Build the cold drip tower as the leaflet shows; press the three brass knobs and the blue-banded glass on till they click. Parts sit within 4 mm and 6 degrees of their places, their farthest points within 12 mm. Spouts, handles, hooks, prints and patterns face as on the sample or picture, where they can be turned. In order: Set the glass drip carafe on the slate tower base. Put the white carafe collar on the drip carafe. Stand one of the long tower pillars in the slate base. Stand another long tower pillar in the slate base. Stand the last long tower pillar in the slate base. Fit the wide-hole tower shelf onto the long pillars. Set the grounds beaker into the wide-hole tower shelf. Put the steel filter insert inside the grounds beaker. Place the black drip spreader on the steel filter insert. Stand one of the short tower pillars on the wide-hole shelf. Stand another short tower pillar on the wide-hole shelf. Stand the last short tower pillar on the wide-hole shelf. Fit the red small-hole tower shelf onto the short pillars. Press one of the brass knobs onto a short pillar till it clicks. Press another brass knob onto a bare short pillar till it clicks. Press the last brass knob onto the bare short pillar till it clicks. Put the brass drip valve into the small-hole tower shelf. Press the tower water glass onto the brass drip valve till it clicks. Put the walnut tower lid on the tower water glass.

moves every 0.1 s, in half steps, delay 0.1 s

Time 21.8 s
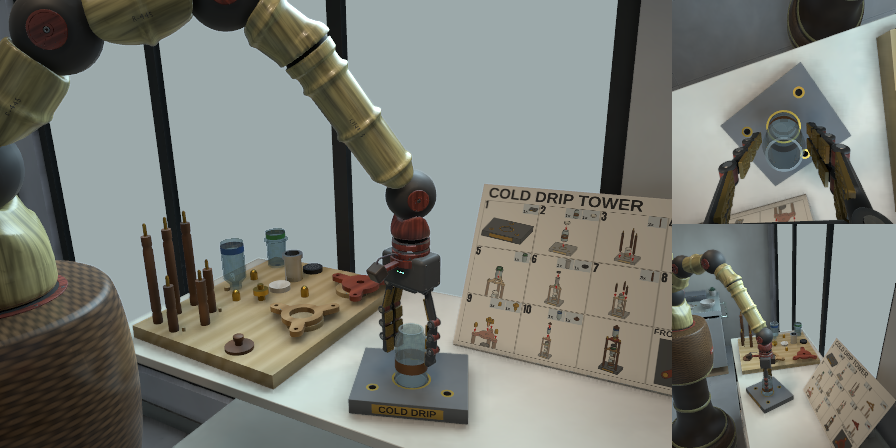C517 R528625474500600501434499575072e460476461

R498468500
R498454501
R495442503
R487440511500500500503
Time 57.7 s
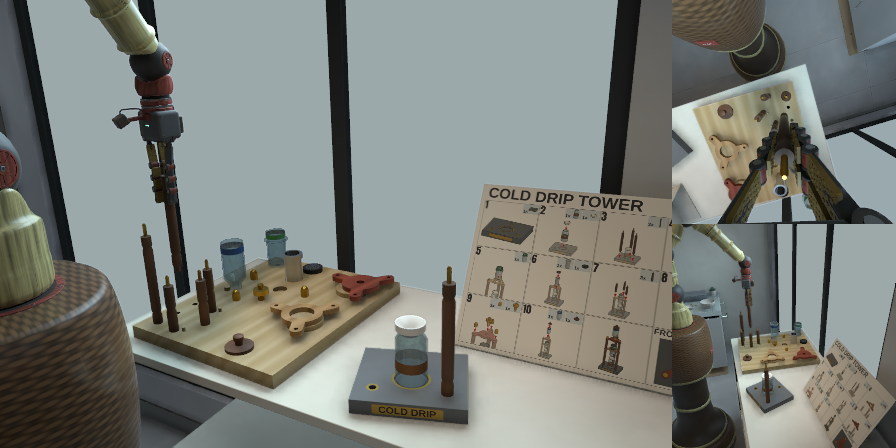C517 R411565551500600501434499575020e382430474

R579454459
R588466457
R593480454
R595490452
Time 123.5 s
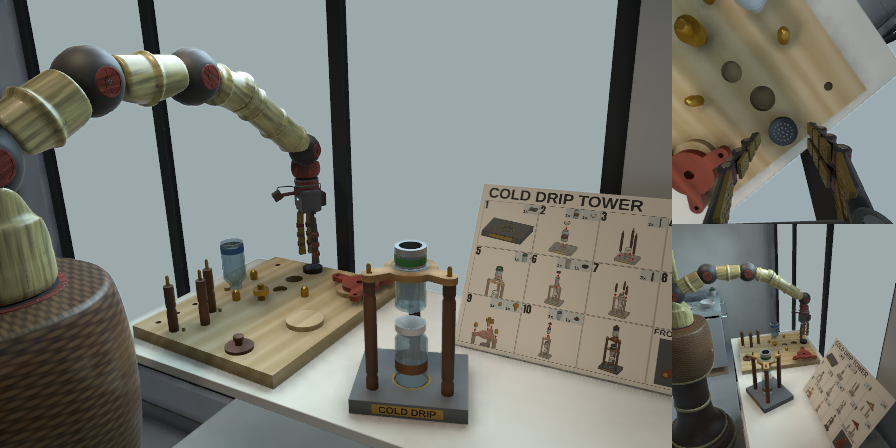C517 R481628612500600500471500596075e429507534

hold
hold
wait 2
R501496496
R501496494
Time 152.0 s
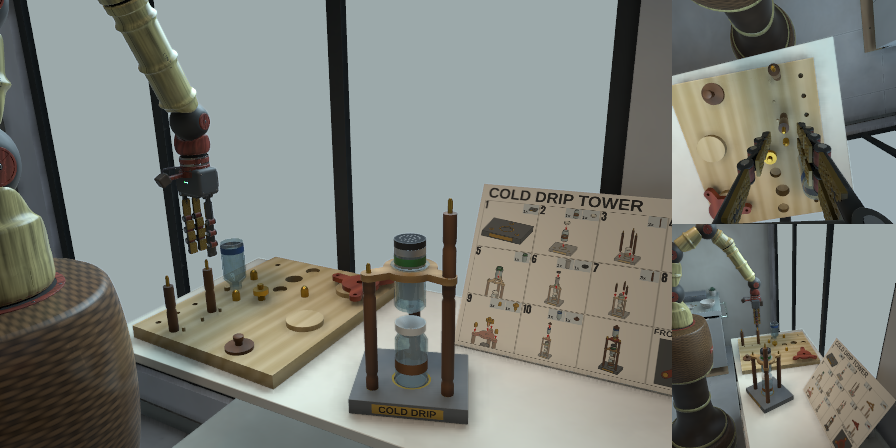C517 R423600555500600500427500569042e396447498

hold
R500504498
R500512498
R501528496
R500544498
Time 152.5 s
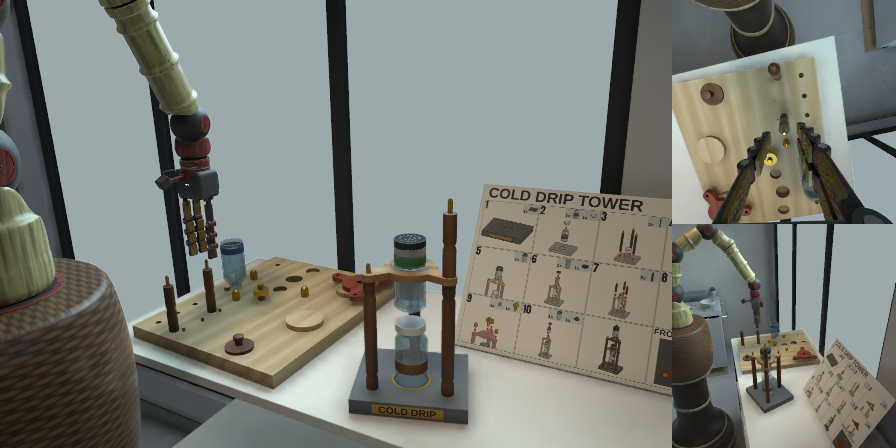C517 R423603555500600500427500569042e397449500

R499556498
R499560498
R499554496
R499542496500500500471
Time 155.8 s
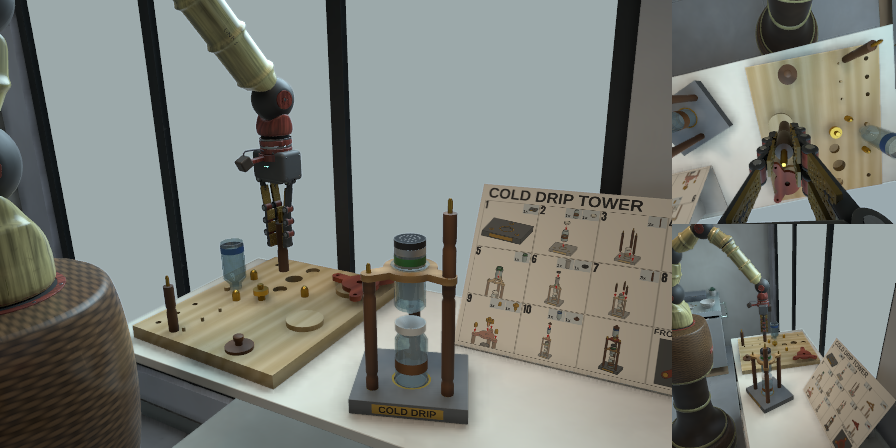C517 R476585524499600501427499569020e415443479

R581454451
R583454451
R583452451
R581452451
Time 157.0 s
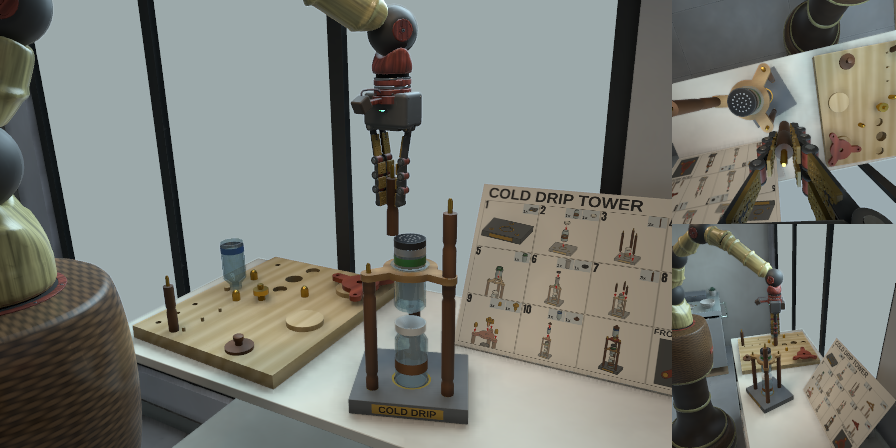C517 R527560495499600500427499569020e436447465

R533492481
R517498490
R505500495
R499502498
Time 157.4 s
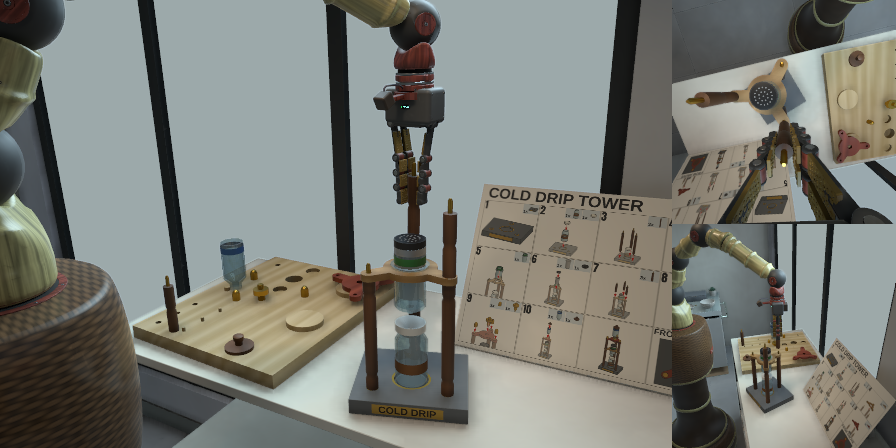C517 R532560492499600500427500569020e439449465

hold
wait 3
R496496501
R493496504
hold
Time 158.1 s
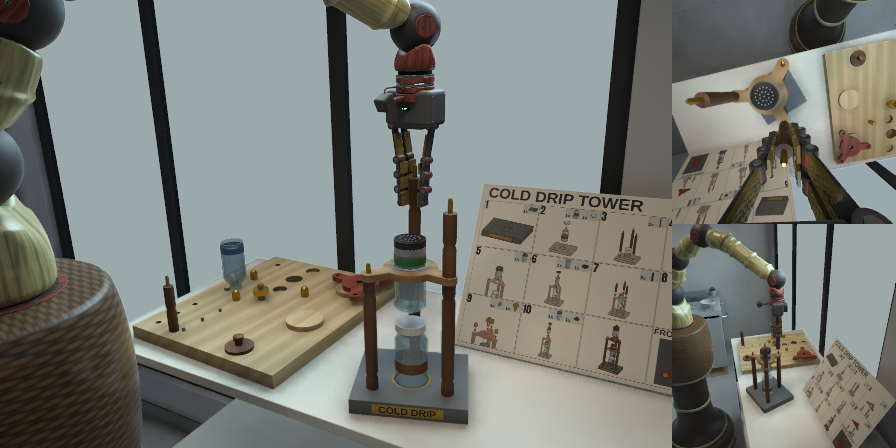C517 R532560492500600500427500569020e439449465

hold
hold
hold
R496502499
R496508501499500498500
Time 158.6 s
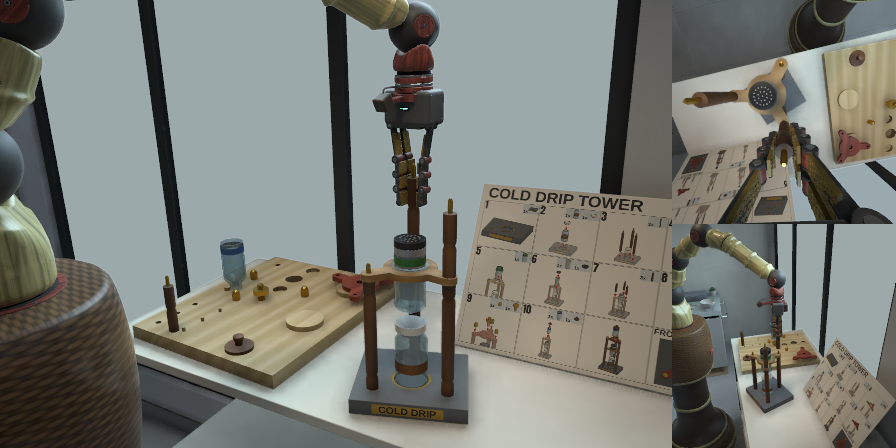C517 R532560492500600500427500569020e439449465

R496512501
R498512501
R498512500
R499512498
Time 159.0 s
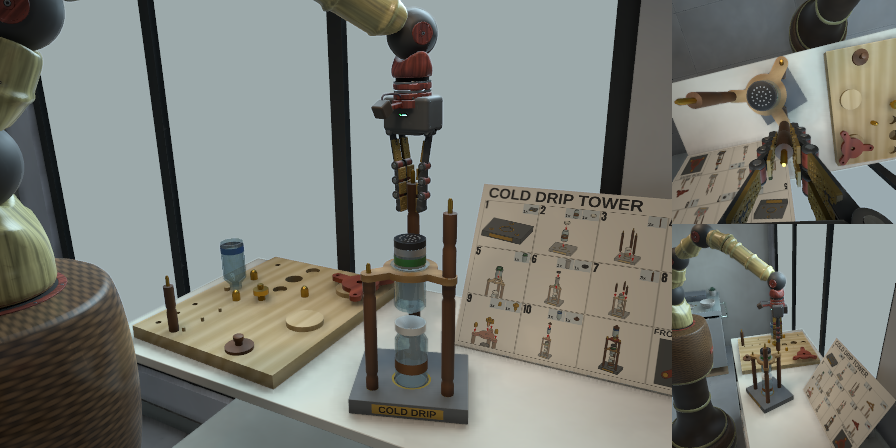C517 R532564492500600499427501569020e440450465

R496512499
R496512499
R496516499
R498520500
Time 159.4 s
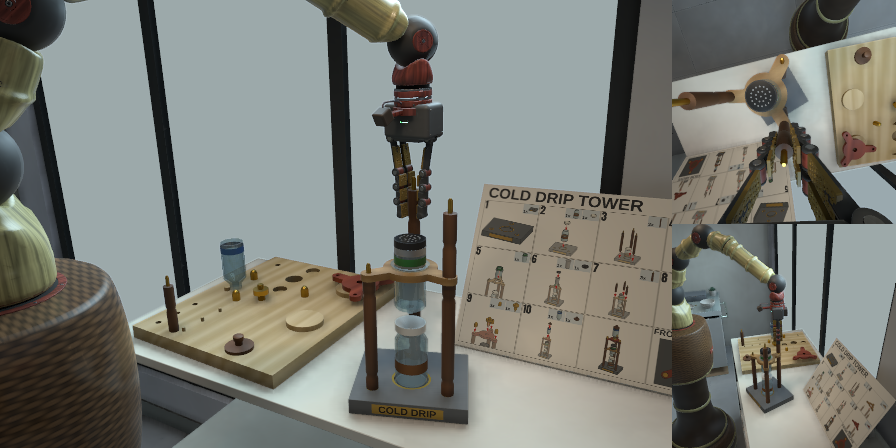C517 R532566492501600499427501569020e441451466

R498518501
R496516501
hold
hold
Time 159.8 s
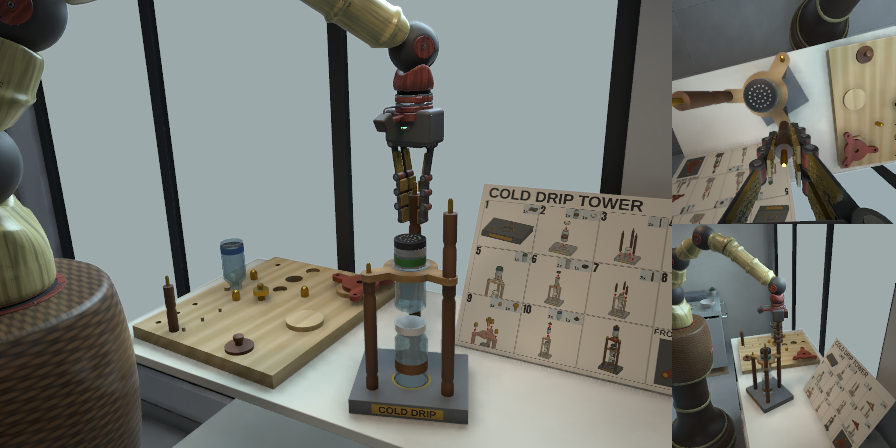C517 R532568492501600499427501569020e442452466

R494504499
R494498499
R494496499
hold
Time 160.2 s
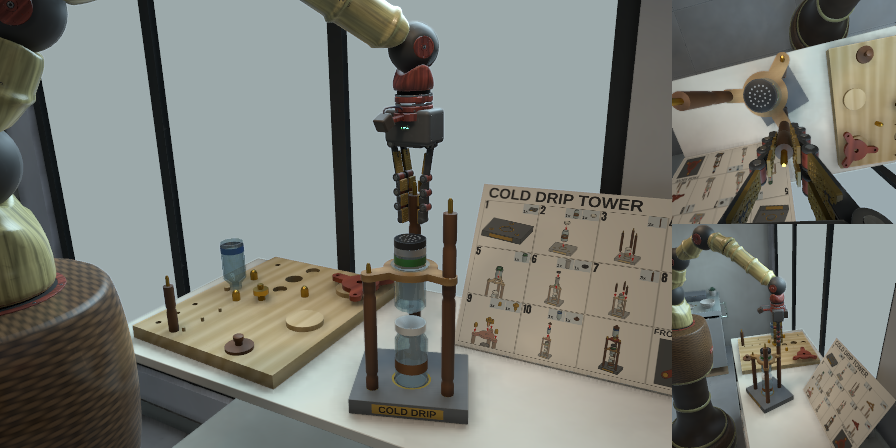C517 R532568492501600499427501569020e441452466

hold
hold
R496496499500500502516
hold
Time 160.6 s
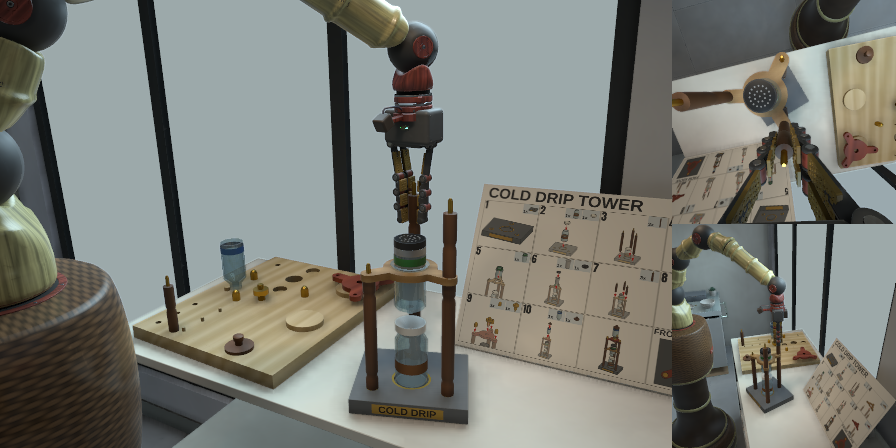C517 R532568492501600499427501569020e441452466

hold
hold
hold
hold
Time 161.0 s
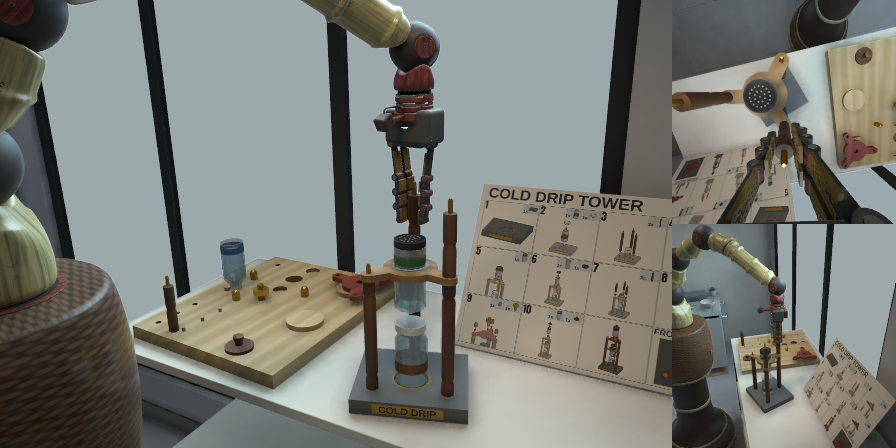C517 R532568492500600499427500569032e441452466

hold
R498494501
R498490501
R496478501
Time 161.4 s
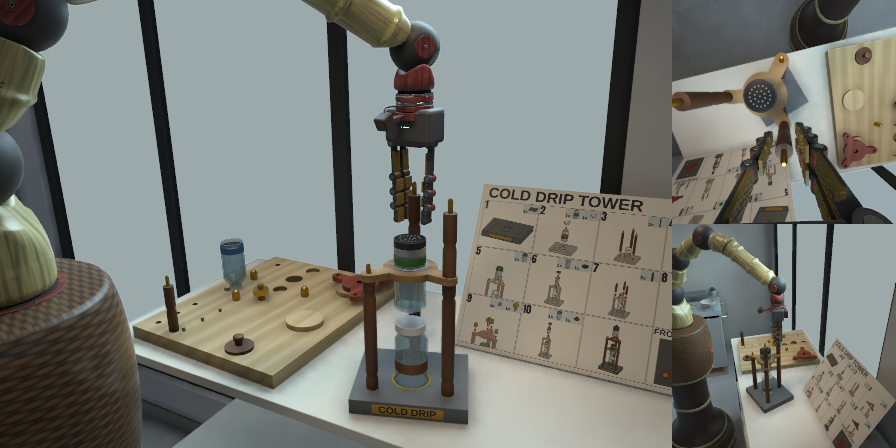C517 R532567492500600499427500569036e441452466

R496462499
R496442499
R494430501
R489428504
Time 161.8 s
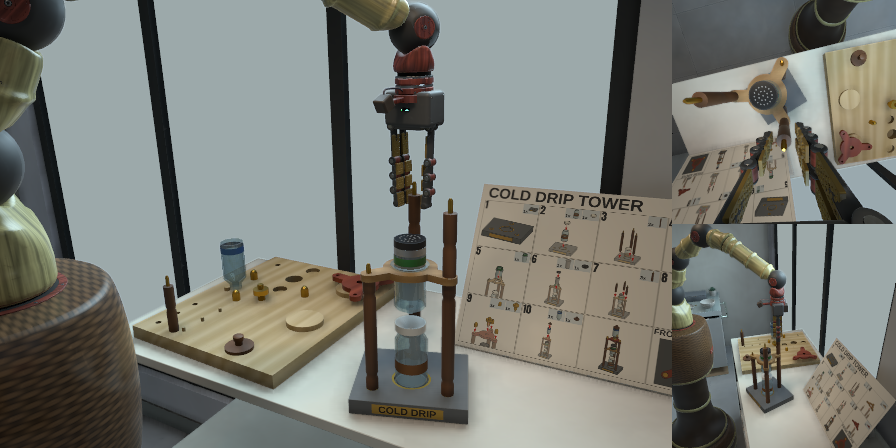C517 R532557492500600499427500569036e438448465

R482434506500500500506
R469448511
R449468517
R431490523
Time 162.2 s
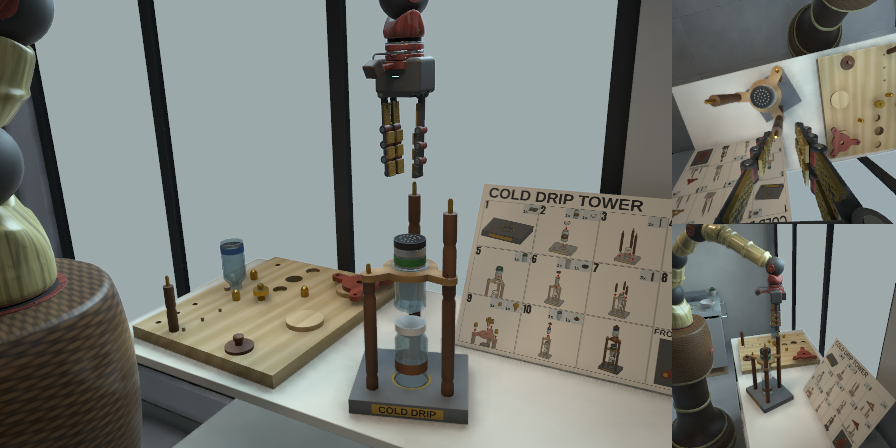C517 R526546494500600499427501569037e430442464

R418504526
R409516530
R405524531
R405530531
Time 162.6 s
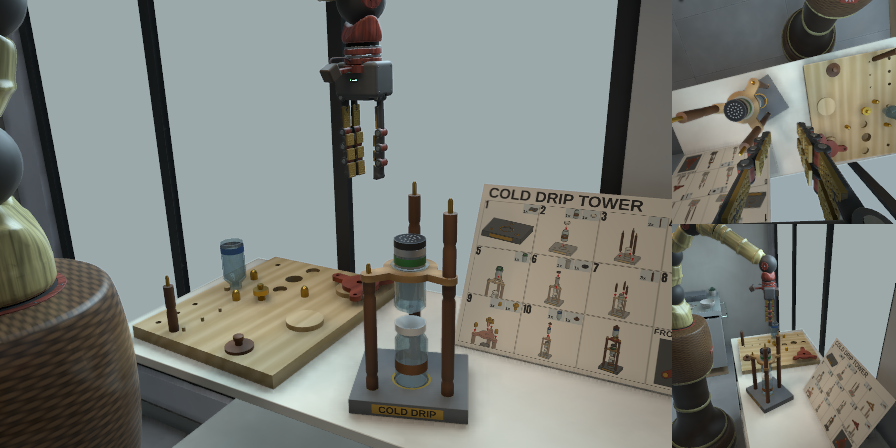C517 R507550501501600499427501569042e418436465

R405534529
R405534529
R407534530
R407536528
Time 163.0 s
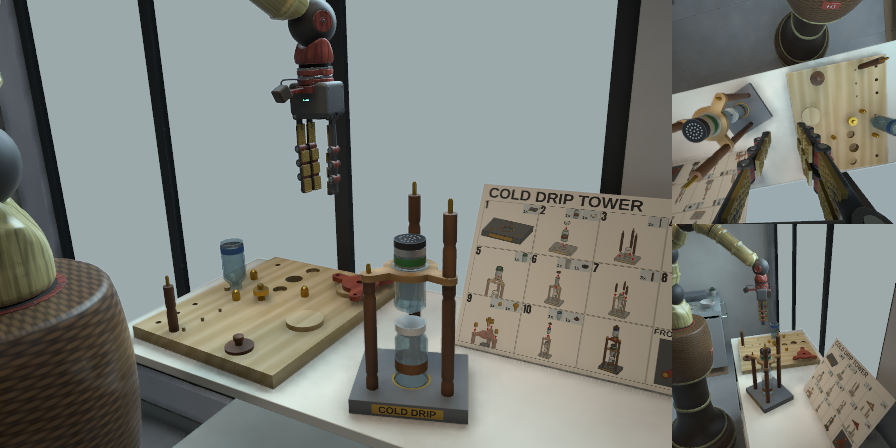C517 R484559509501600499427501569042e408433465

R407538528
R405538527
R408538526
R408538526
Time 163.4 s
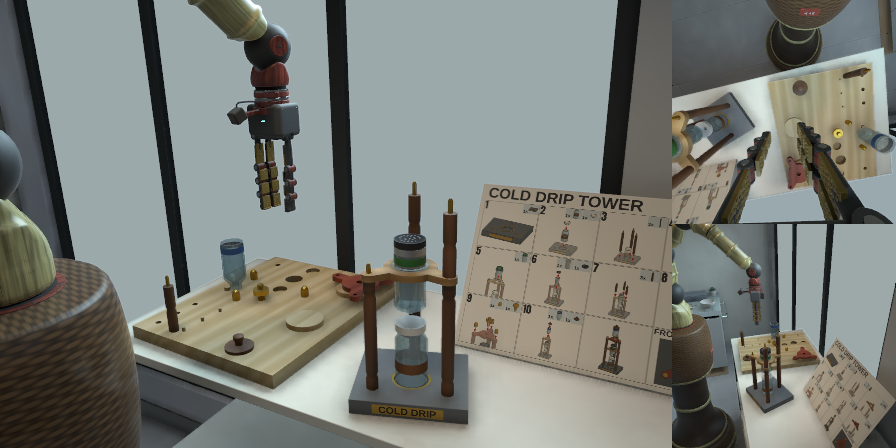C517 R466567515501600499427501569042e400432467

R408540526
R410540526
R410540524
R410540524
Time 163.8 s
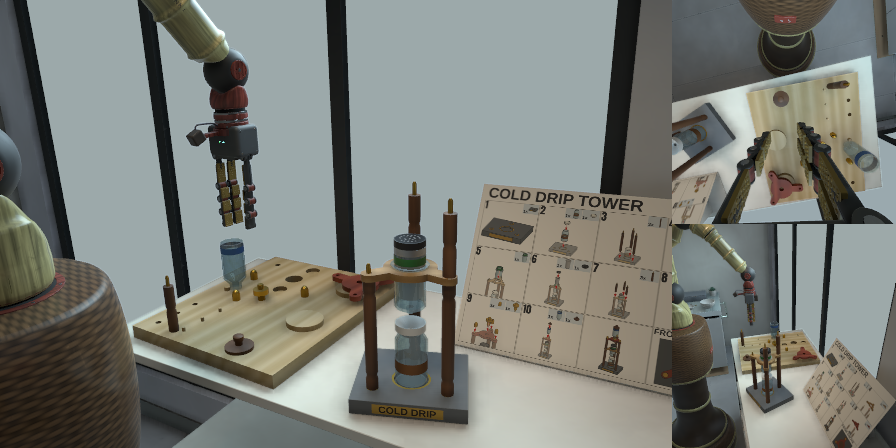C517 R446577521501600499427502569042e394433469

R408540524503500503500
R408540524
R410542524
R412544525
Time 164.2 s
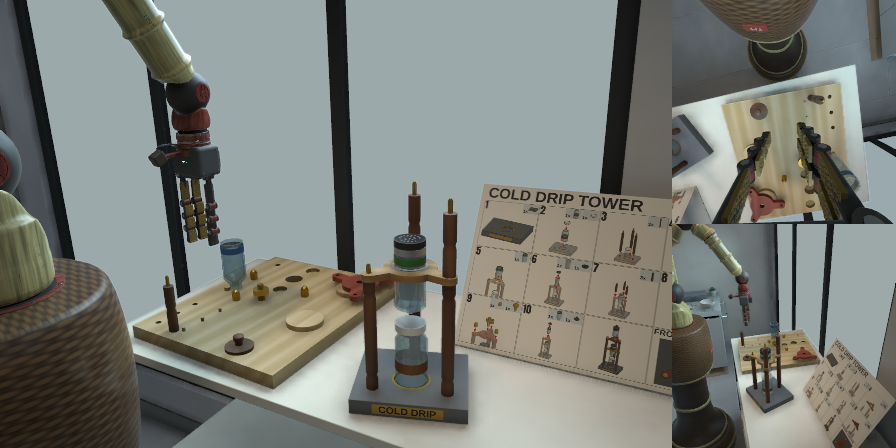C517 R424588528501600499427501569042e390435474

R417544524
R426542518
R440538513
R459530509
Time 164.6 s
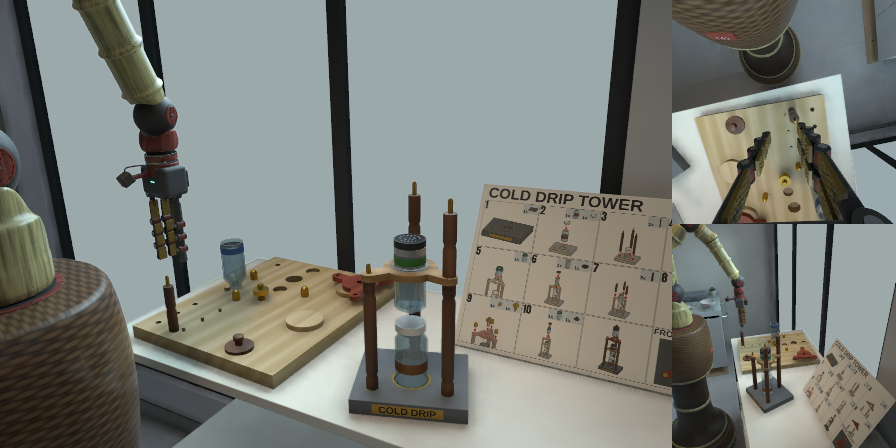C517 R410596532501600499427501569042e387438481

R476522507
R489514502
R496506499
hold
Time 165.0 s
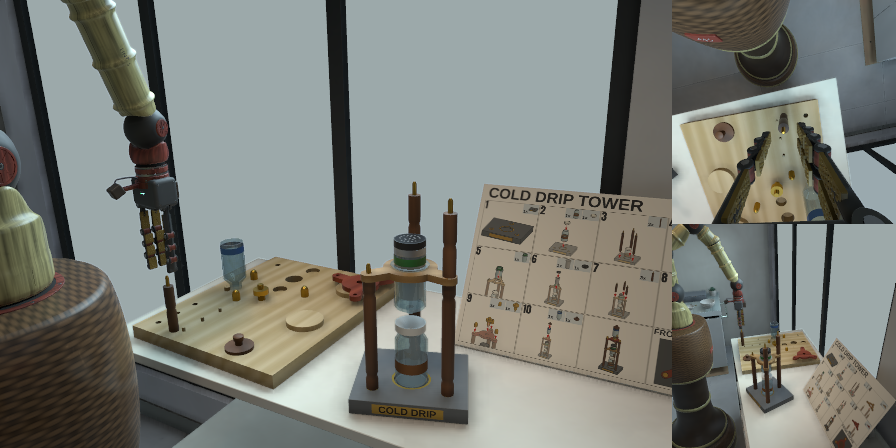C517 R406601533500600500427500569042e387440485

hold
hold
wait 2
R503498495
hold
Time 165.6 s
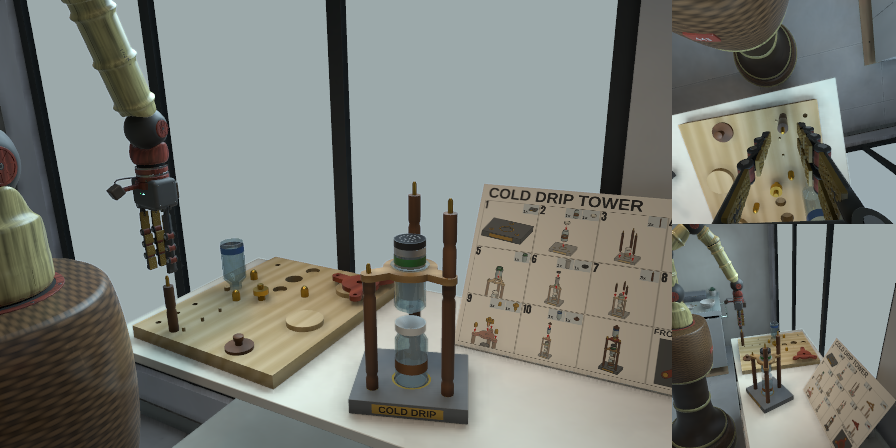C517 R406601533500600500427500569042e387440485

hold
R501496496
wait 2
R499502498
R499512498
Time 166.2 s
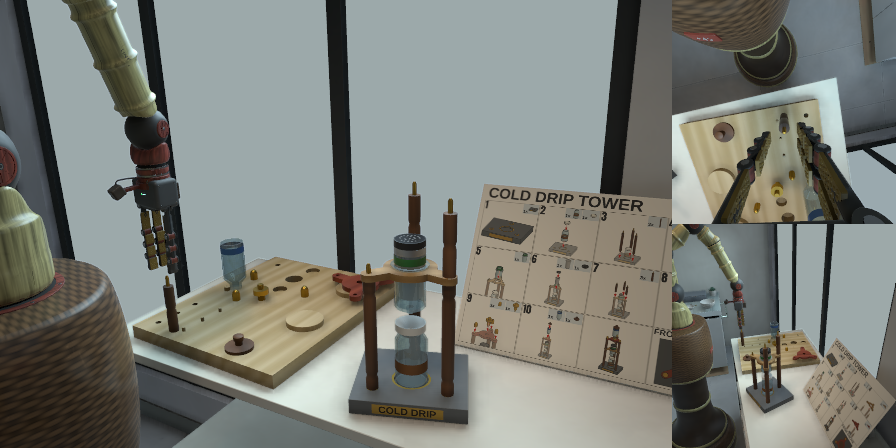C517 R407601533500600500427500569042e387440485

R500526498
R501540496
R501554496500500498500
R500560498
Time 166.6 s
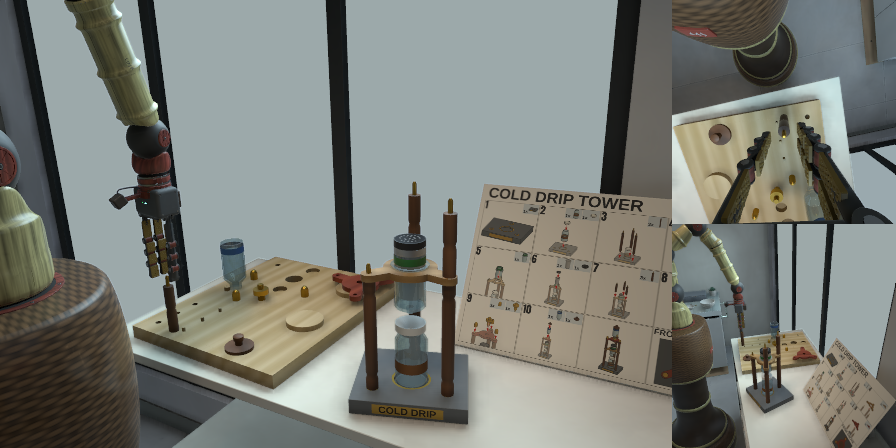C517 R407608533500600500427500569042e390446492

R499556496
R499544498502500500471
R499530496
R500518498
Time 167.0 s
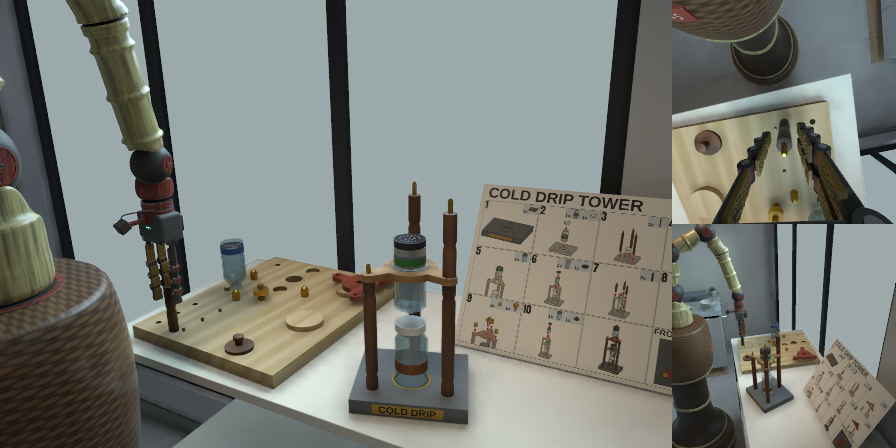C517 R407620533500600500427500569042e393453499

R499508496
hold
hold
R500496498500500500478
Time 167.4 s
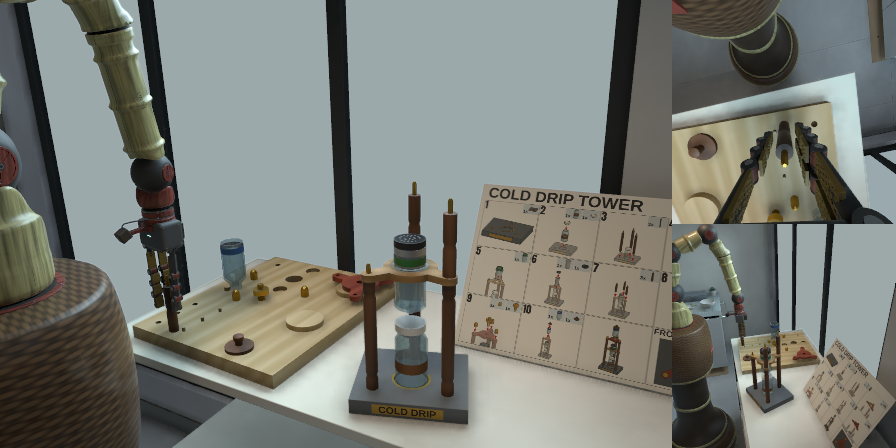C517 R407622533500600500427500569028e393454500

hold
hold
hold
hold
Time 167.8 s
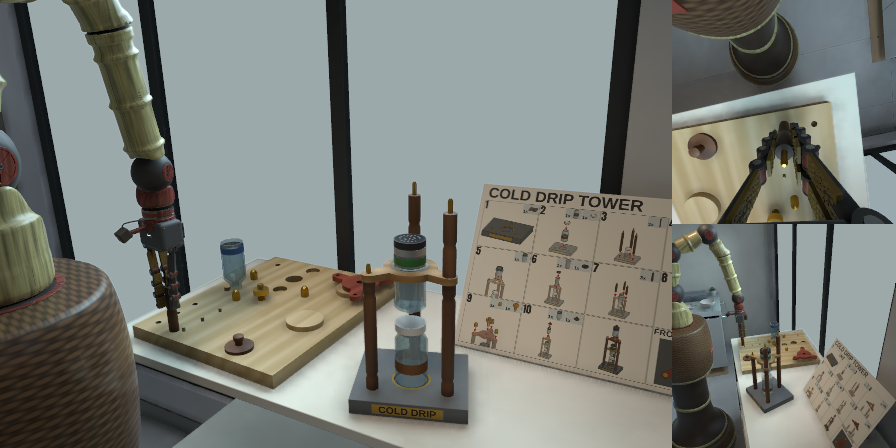C517 R407622533500600500427500569020e393454500

hold
R499494496
R501490496
R503480495
R510472492
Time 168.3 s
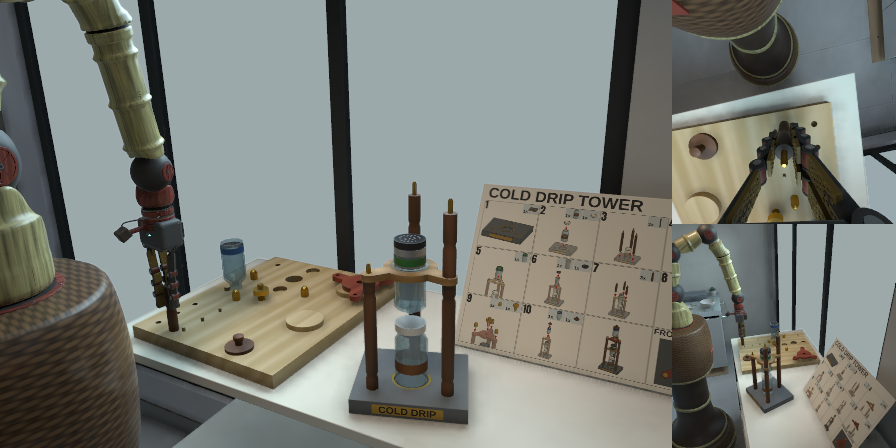C517 R407621533500600500427500569020e393453499

R522460485
R536450476
R553444465
R565444458
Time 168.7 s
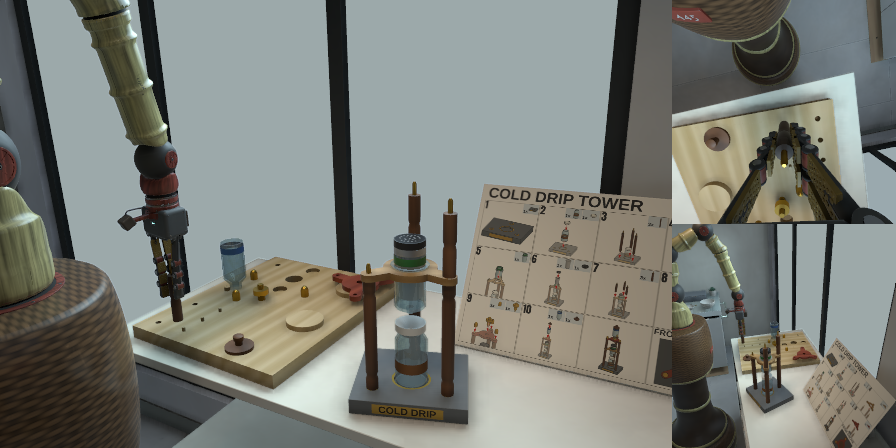C517 R413612529500600501427499569020e394446489

R575446452
R580448449
R582448447
R584448448
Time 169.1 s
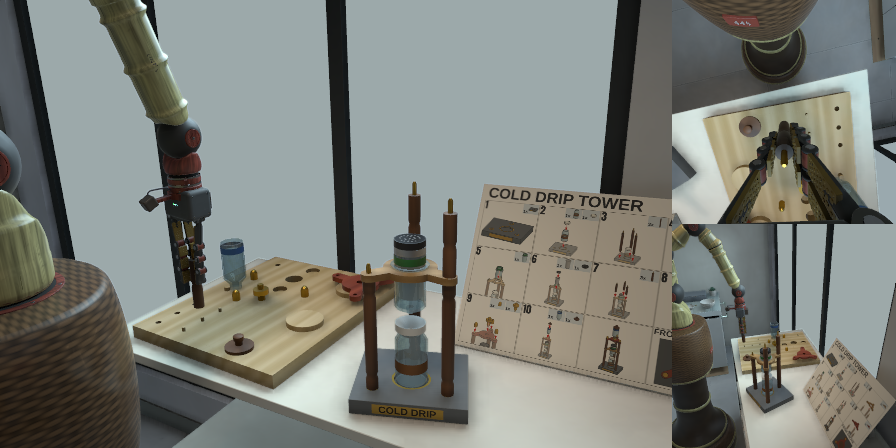C517 R432599517499600501427499569020e398440477

R584448448
R584448446
R586450446
R584450446
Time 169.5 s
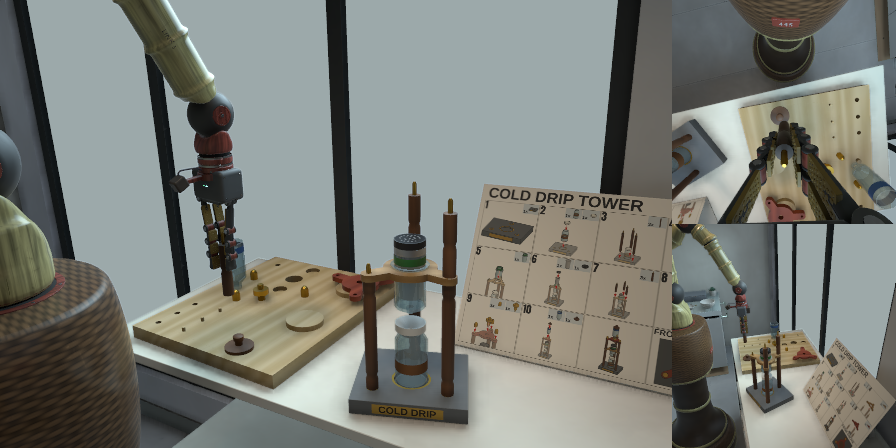C517 R448590507499600501427499569020e400436467

R584450446
R584450446
R584452446
R584452446
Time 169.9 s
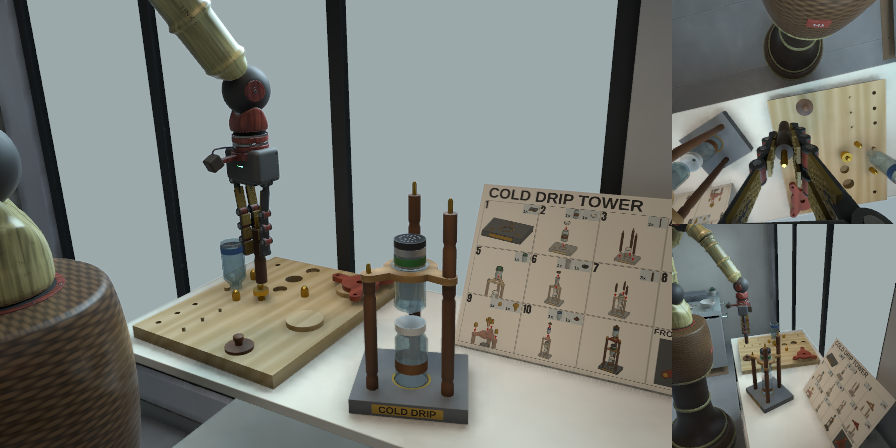C517 R466580496499600501427499569020e403434461

R584450446
R584450446
R584452446
R584454448
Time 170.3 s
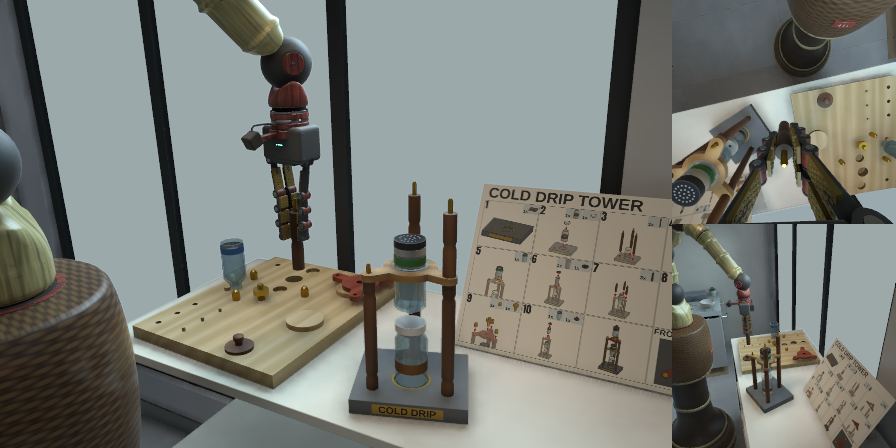C517 R484569484499600501427499569020e409433457

R582456449
R577460450
R565470458
R553480465
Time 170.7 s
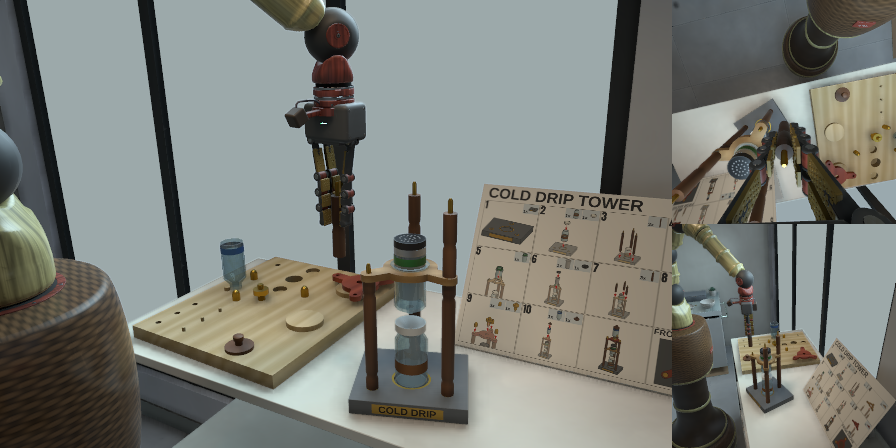C517 R502561473499600501427499569020e417435454

R534490475
R520496486
R506500493
R500500498
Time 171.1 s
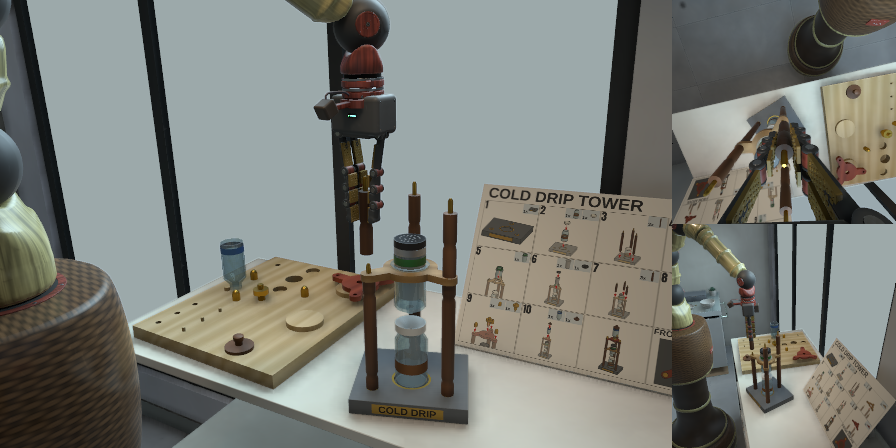C517 R510560468500600500427499569020e420437453

hold
R498498501
hold
hold
hold
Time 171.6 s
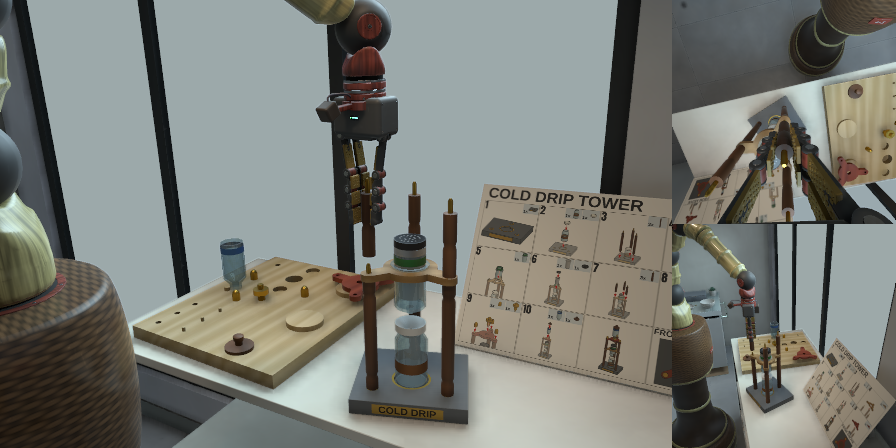C517 R510560468500600500427500569020e421437453

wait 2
R493496503
hold
R494496501
hold
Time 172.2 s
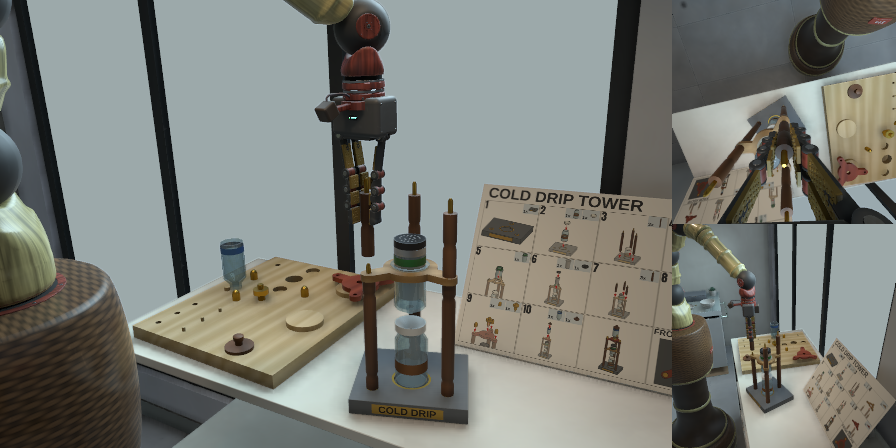C517 R509560468500600500427500569020e420437453

hold
R496502499
R496508499
R496514499
R498514500
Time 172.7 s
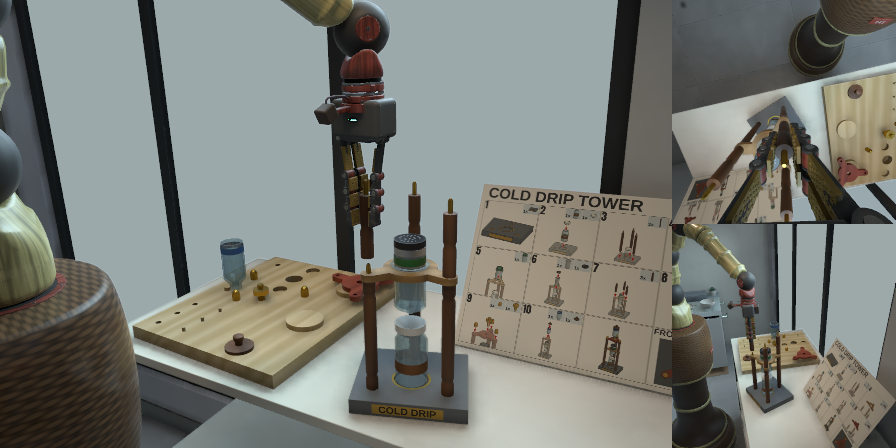C517 R509562468500600500427500569020e421437453

R498512500
R498510500
R496512501
R498514501
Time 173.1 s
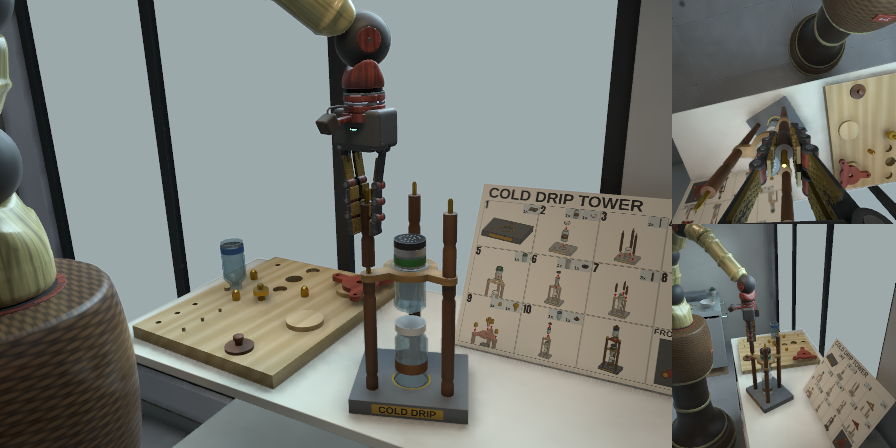C517 R510565468500600500427500569020e423438453

R496518501
R496520501
R496518501
R496516501
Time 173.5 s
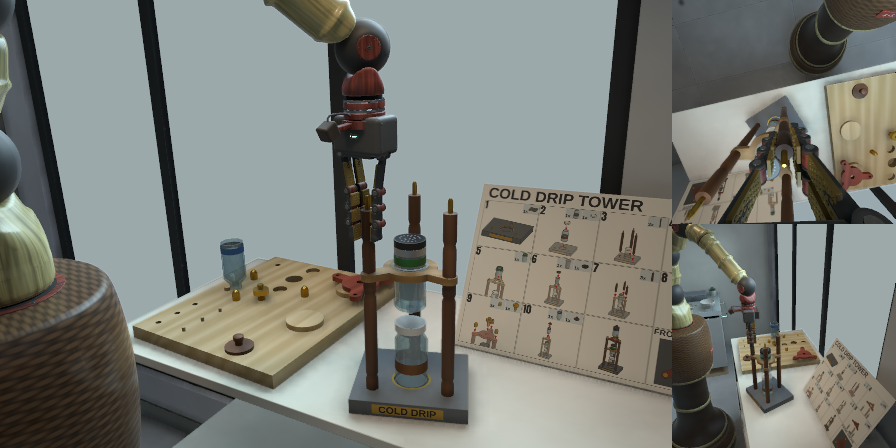C517 R510568468500600500427500569020e424439454

hold
hold
R496504499
R496498499
